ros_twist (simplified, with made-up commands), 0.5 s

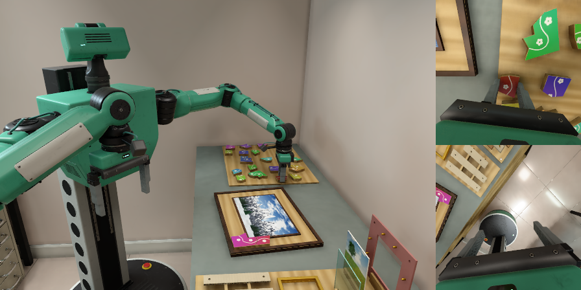R 448 -225 293, 0 -1 -100, 0 -100 1, 110. L 459 574 28, -1 0 -100, -58 82 1, 38. Base. Camera 981 -581 638, -57 75 -35, 80 60 -1

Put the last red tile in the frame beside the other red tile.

right_twist: {linear: {x: 0.000, y: 0.000, z: 0.000}, angular: {x: 0.00, y: 0.00, z: 0.00}}
right_gripper: {position: 0.110}
left_twist: {linear: {x: 0.008, y: -0.017, z: 0.061}, angular: {x: 0.00, y: 0.00, z: 0.14}}
left_gripper: {position: 0.028}
cmd_vel: {linear: {x: 0.000, y: 0.000}, angular: {z: 0.000}}
